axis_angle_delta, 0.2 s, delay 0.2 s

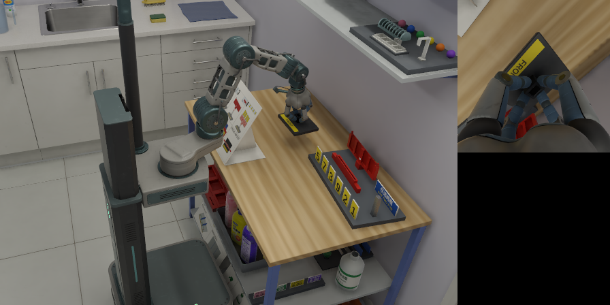R 646 109 978, 25 15 -96, 97 -2 25, 20, tips 0 -20 156, 22 0 158, 0 19 157, -22 0 158. Base. Camera -338 -1370 2093, 32 73 -61, 93 -38 4

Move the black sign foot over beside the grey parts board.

position: -4.0 -8.1 0.2; rotation: -0.72 -0.03 -0.69 0.7; gripper: 0.5; thumb: 0.0 3.3 -2.3; index: -5.0 0.0 -4.2; middle: 0.0 -4.6 -4.0; ring: 5.0 0.0 -4.2
base: 0.0 0.0 0.0
